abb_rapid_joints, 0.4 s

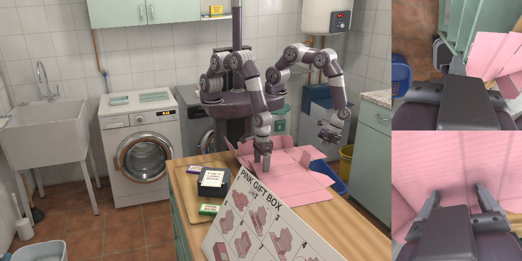R joints -17 41 27 87 0 25 -73, 451 -71 15, 0 0 -100, 100 1 0, 83. L joints 27 39 42 80 38 37 -62, 395 270 -15, -1 -43 -90, 1 -90 43, 0. Torso joints 759. Base. Camera 1630 -613 746, -90 19 -39, 23 97 -6
T_ROB_R: MoveAbsJ [-16.8,41.1,27.0,87.3,-0.4,24.7,-73.4], vmax, fine, tool0;
T_ROB_R: g_MoveTo 83.4;
T_ROB_L: MoveAbsJ [27.5,39.3,42.4,80.1,38.3,37.2,-61.6], vmax, fine, tool0;
T_ROB_L: g_MoveTo 0.0;
Set_torso [759.2];
Set_base [0.0,0.0,0.0];

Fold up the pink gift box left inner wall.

T_ROB_R: MoveAbsJ [-16.9,42.2,27.5,86.9,-0.5,23.1,-73.2], vmax, fine, tool0;
T_ROB_R: g_MoveTo 83.6;
T_ROB_L: MoveAbsJ [25.3,35.2,42.6,83.5,38.4,36.4,-59.3], vmax, fine, tool0;
T_ROB_L: g_MoveTo 0.5;
Set_torso [758.3];
Set_base [0.1,0.1,0.0];
